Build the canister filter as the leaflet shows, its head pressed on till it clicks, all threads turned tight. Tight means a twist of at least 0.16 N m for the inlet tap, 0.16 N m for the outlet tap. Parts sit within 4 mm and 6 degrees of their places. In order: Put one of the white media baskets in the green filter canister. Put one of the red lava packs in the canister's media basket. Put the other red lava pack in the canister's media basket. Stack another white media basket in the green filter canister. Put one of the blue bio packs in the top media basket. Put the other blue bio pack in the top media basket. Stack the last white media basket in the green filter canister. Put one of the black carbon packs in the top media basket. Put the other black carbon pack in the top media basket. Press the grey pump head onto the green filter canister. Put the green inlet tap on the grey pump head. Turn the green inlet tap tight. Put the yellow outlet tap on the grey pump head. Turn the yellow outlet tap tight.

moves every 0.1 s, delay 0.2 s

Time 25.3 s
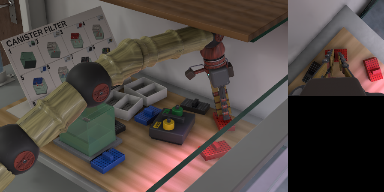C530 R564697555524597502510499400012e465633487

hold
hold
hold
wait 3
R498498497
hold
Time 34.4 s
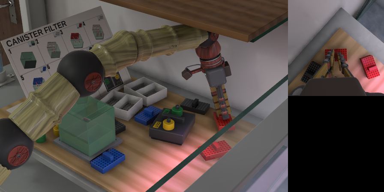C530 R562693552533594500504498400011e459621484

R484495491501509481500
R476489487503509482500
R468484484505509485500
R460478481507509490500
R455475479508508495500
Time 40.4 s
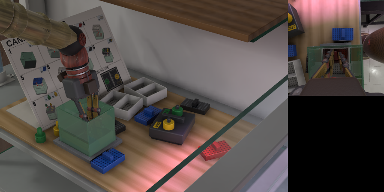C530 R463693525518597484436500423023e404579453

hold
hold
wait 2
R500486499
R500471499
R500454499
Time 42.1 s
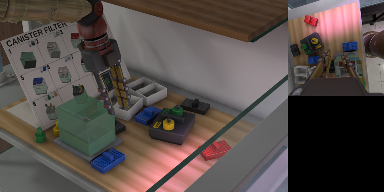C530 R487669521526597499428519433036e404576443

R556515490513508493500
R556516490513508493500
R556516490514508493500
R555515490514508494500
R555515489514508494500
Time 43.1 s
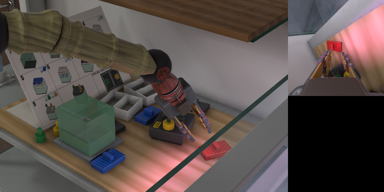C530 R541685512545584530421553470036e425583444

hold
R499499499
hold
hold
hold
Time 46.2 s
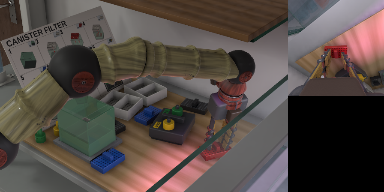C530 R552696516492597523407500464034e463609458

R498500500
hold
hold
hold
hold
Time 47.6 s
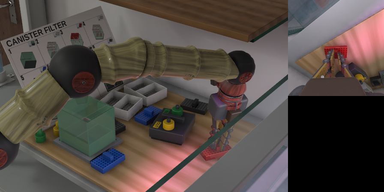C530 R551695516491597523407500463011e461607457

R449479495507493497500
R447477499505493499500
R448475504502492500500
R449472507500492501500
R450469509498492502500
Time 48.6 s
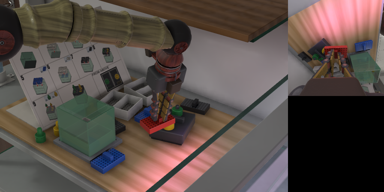C530 R505671520487595528418505444011e425582447

R446479513498492501500
R445483513498492501500
R444487513498492501500
R445491513498492501500
R446495513499492500500
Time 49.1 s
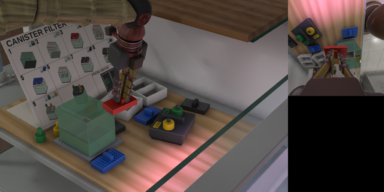C530 R478661527483596521426502433011e410577444

R450499512499492500500
R461504509499494500500
R475507505499496501500
R489505502499498501500
hold
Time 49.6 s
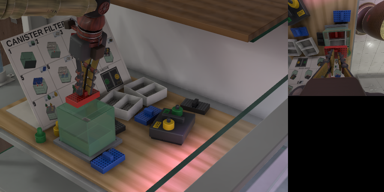C530 R454662534482597517435501424011e402575441

hold
hold
hold
hold
hold
R500498498
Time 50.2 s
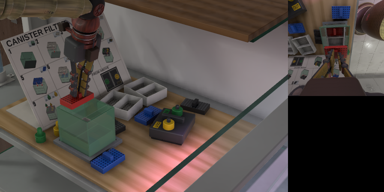C530 R453663534481597516436500423011e402575442

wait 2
R501508498501500500500e504498504
R502519497
R502531497
R501535498
R500533499
R499527499
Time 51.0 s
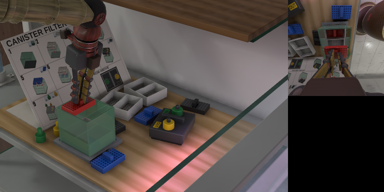C530 R453672534481597516436500423011e404576444

R499520498
R499515498
R500511499
R500511499
R500512499
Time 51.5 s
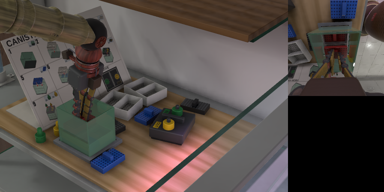C530 R453685534481597516436500423011e406577446

R500514498
R500513498
R500511499
R500507499
R500504498
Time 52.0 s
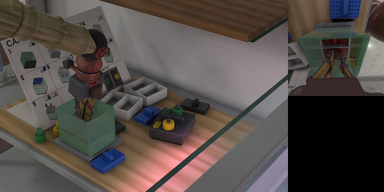C530 R453692534481597516436500423011e408578448

hold
hold
hold
R500500499500500500516
hold
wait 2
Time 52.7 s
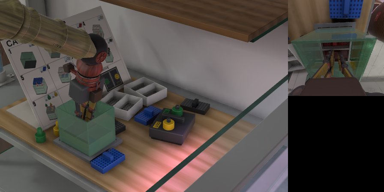C530 R453694534481597516436500423011e408579449

hold
hold
hold
hold
hold
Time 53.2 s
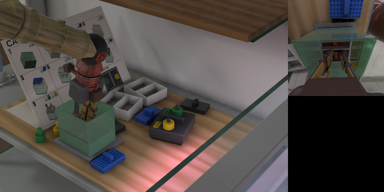C530 R453694534481597516436500423026e408579449

hold
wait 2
R499486498
R499472498
R500454499
R500447499500499500505
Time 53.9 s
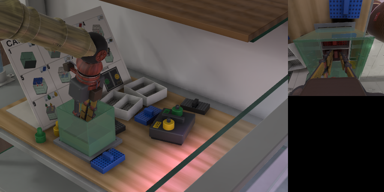C530 R453689534481597516436500424027e407578447

R502448502501498499500
R504456506502495497500
R511470516505489493500
R518482525507483489500
R522493531509480485500
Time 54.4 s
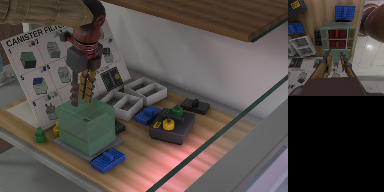C530 R455667537485597518442506419031e403575443

R523497532509478483500
R522501532509478482500
R523504532508478482500
R522507531507478481500
R522509531506478480500
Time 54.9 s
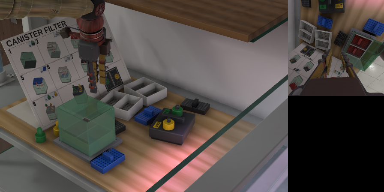C530 R467667553503596529480529406032e406577449

R521510531506479479500
R522511530505479479500
R521513530504480478500
R521513530503480478500
R521513530502480477500
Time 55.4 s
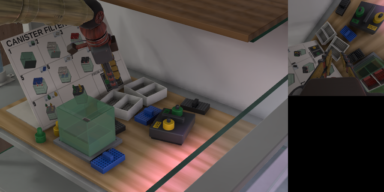C530 R478673569522589540526534410032e409580456

R522513529501481477500
R520513529500483477500
R518511527500484478500
R514509521500487482500
R510505513500491488500
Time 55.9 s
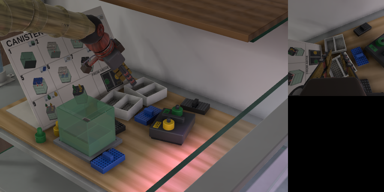C530 R489680585540577550563516424032e412586466

R505501506500496493500
R501498501
hold
hold
hold
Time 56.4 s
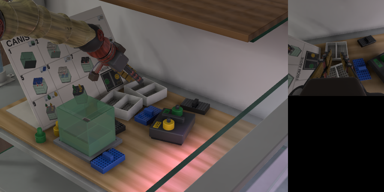C530 R491682589544573553571508430032e413588468

R508504507497500501500
R515510515494501503500
R521516523491501504500
R522517525490501504500
R520510522489501504500
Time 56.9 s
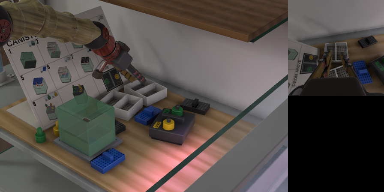C530 R497686594542578547570505429032e418593477

R515505516489501505500
R508508508493501504500
R503516502
R500519498
R500514498
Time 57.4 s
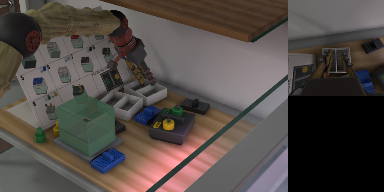C530 R503693602537587533569499427032e426604490

R500509499
R500505499
hold
hold
hold
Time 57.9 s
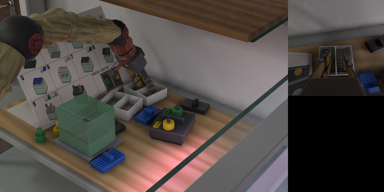C530 R503699602537587534569499427032e427605491

R500498499500500500468
R500498499
hold
hold
hold
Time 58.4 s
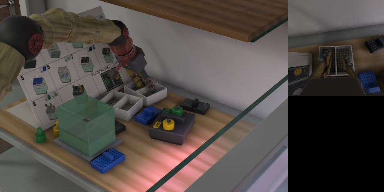C530 R503699602537587534569499427032e427605491

hold
hold
hold
hold
hold
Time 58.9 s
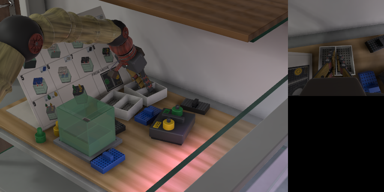C530 R503699602537587534569499427004e427605491

hold
hold
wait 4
R499486497501499499500
R499473494502499498500
R496460486504497494500
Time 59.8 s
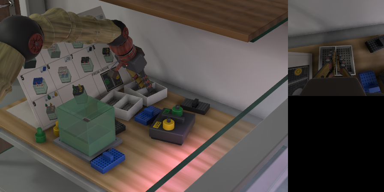C530 R503699602537587534569499427003e427605491

R491458475506496491500
R484461466505496491500
R479467460503497495500
R476474458500498500500
R474478457498498503500
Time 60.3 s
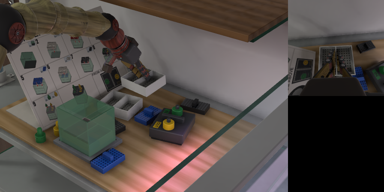C530 R499681592545579543572496431003e416590473

R472479456496499504500
R471479455496500505500
R471480455496500505500
R471482455497499505500
R472483454497499504500
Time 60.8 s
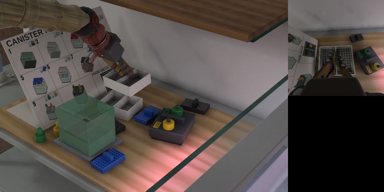C530 R485670570540581542574498433003e405579453

R472484454497499503500
R471487453497499503500
R470491454497499503500
R471495455497499503500
R473499458497499503500
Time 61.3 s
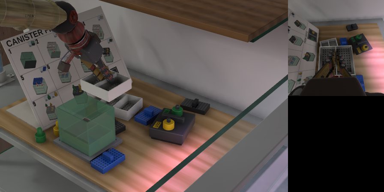C530 R470663548536584540575499434003e393574431

R479504468
R486508478
R494506490499499501500
R498502496
hold
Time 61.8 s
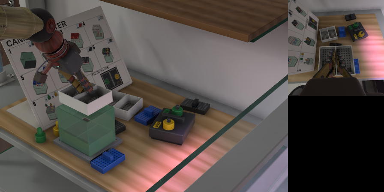C530 R459664532533586538576499435003e386574419

hold
hold
R500501498
R501504498
R501507498
R500509498
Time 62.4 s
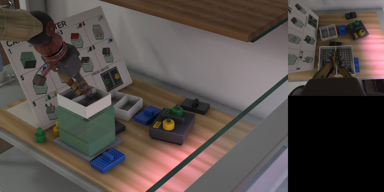C530 R459665532532587538577499436003e386574419

R499513498
R499516498
R500522499
R500527499
R500528499
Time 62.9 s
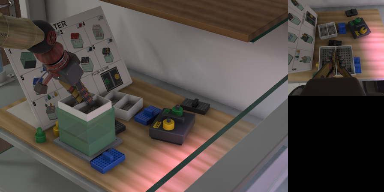C530 R459672532532587538577499436003e387574422

R500524498
R500517498
R499512498
R499507498
R500504498
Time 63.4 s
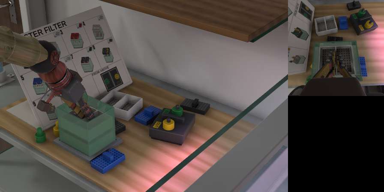C530 R460685532532587538577499436003e390575426

hold
hold
hold
R499499499500500500514
hold
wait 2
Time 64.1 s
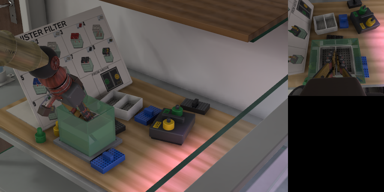C530 R459687532532587538577500436003e390575427

hold
hold
hold
hold
hold
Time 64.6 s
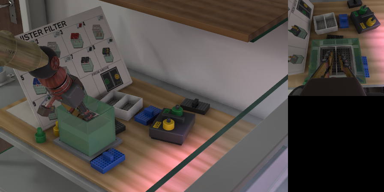C530 R459687532532587538577500436020e390575427

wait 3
R500484499
R500469499500500500516
R500453499
R500449497500499499500
R500454493499496498500
R500467487497490495500
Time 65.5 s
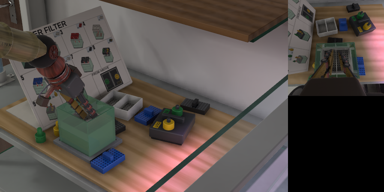C530 R459675532532586538577499436020e386574421

R500482480494484492500
R499491475492479489500
R499497471491477488500
R500499471491476487500
R500501472491477487500
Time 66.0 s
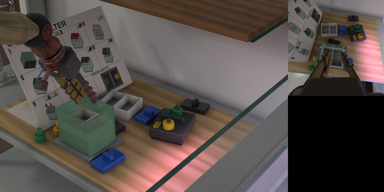C530 R459663523534586539589484457036e380574411

R500503473491477487500
R501505473491477487500
R502508473490477487500
R503511475490477487500
R504515477490478486500
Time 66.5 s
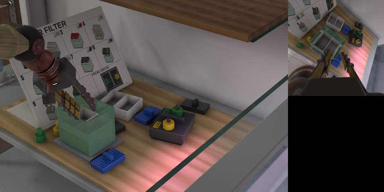C530 R459665510536584540592460500036e371577402

R506518480490478486500
R508522482490478485500
R510524485490479486500
R510524487490481486500
R509519490492485489500
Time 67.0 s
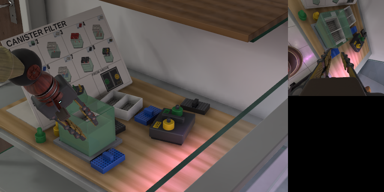C530 R462675500540582541572444542036e368578402

R506514492494489492500
R503506495497494495500
hold
hold
R503501501496500505500
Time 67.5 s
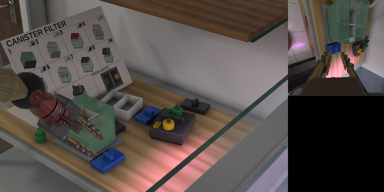C530 R465683497544580541552440561036e368578404

R507503504491500509500
R511506509487500514500
R512507511484500516500
R512508511483500517500
R512508510484500517500
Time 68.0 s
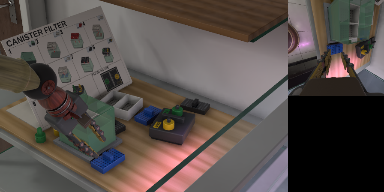C530 R468685499532590530560457568036e381575416

R510508508485500516500
R509508507487499514500
R507512505490499511500
R505515503493500507500
R502516501
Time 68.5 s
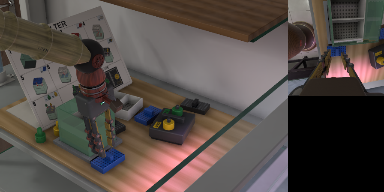C530 R473689504507600506566491575036e399575434

R500513500499500501500
R499508498
R500505498501500500464
R500502499
hold
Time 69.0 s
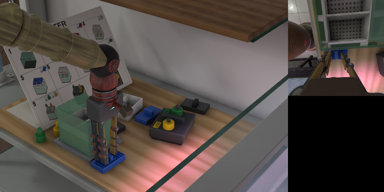C530 R474696505500600499566501575036e407577442

hold
hold
R500499499500500500500
hold
hold
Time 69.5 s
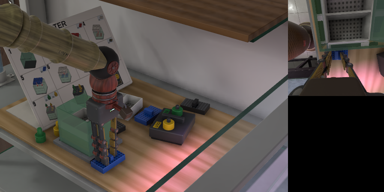C530 R474697505500600500566500575025e407577442

hold
hold
hold
hold
hold
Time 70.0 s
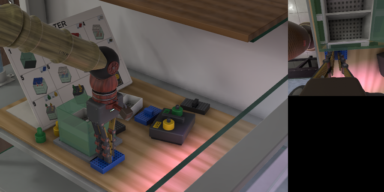C530 R475697505500600500566500575011e407577442

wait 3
R500486499
R500472499
R500456502
R500449504
R501444507499499500500
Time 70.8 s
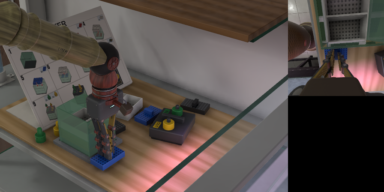C530 R475691505500600500566500575011e405576439

R500445509
R495453515499499500500
R487462522500499500500
R478476529501499501500
R473488533501499501500
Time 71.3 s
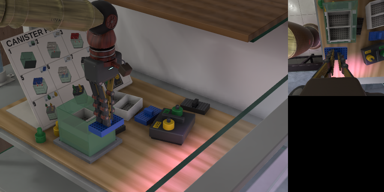C530 R474667510500600499565500576011e402574437

R477500527501499501500
R485507517501499501500
R493506506
hold
hold
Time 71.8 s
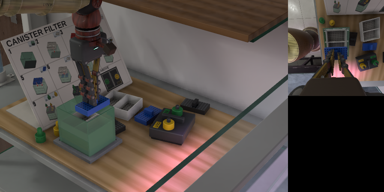C530 R464663524500600499564501577011e402574441

hold
hold
R500508501501500500500
R501517501501500501500
R501524500
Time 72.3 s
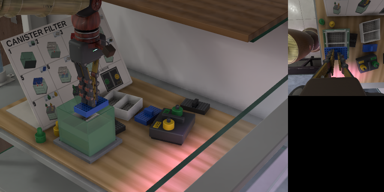C530 R464664524500600500564500577011e402575441

R501523499
R499520499
R499515499
R499512498
R500511498
